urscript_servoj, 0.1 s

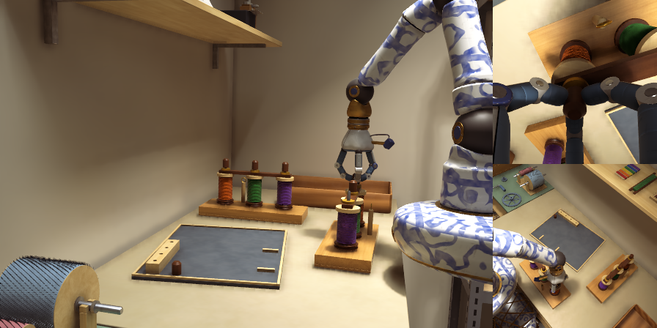R joints 68 16 34 128 -16 39 -62, 331 -214 946, -1 -2 -100, 78 63 -2, 15, tips 0 -16 131, 14 8 132, -13 7 132. Torso joints 551. Base. Camera 257 1192 1189, 27 -95 -14, -96 -27 2
servoj([1.1814, 0.2870, 0.5863, 2.2327, -0.2794, 0.6872, -1.0767])
rq_move(228)
set_thumb([0.000, -0.016, 0.131])
set_index([0.014, 0.008, 0.132])
set_middle([-0.013, 0.007, 0.132])
set_torso([0.551])
set_base([0.000, 0.000, 0.0000])

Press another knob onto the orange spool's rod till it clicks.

servoj([1.1717, 0.3000, 0.5778, 2.2371, -0.2937, 0.6726, -1.0629])
rq_move(255)
set_thumb([0.000, -0.005, 0.124])
set_index([-0.004, -0.002, 0.118])
set_middle([0.004, -0.002, 0.119])
set_base([0.000, 0.000, 0.0001])
